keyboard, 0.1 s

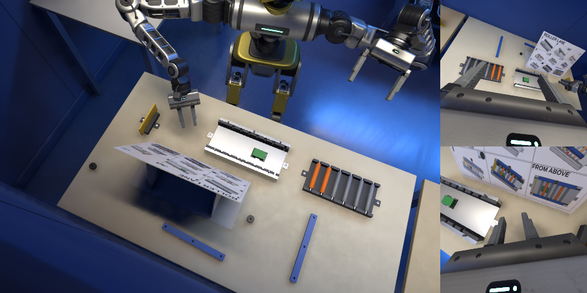R -109 1035 540, 15 75 -64, -98 2 -20, 34. L 440 740 507, -44 56 -71, -89 -16 42, 110. Base. Camera 1979, 1 92 40, 100 -1 0

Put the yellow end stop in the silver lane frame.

R> a18 w7 e4 x3
